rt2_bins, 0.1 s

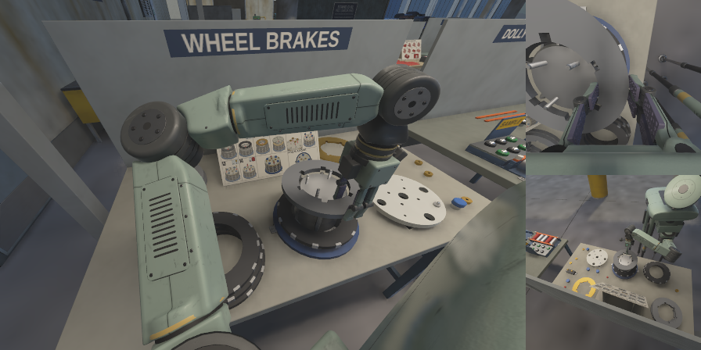R 359 -374 176, 4 -1 -100, -96 29 -4, 46. Base. Head -34 40. Camera 226 -48 507, 63 -43 -64, -56 -83 0

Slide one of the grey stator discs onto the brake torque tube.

0 128 128 126 128 126 128 180 128 128 128 128 128
